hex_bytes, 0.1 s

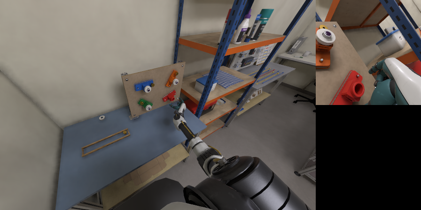R 149 578 678, -45 11 89, 82 -35 45, 59, tips 15 -5 124, 15 95 126, 7 44 74, -10 40 66, -21 39 60. Base. Head -30 42. Camera 1544, 0 67 74, 100 0 0

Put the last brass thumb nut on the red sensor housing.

8167D37C488F7E577D88D80182F8018007C6804800800800800800800800800800800800800800800
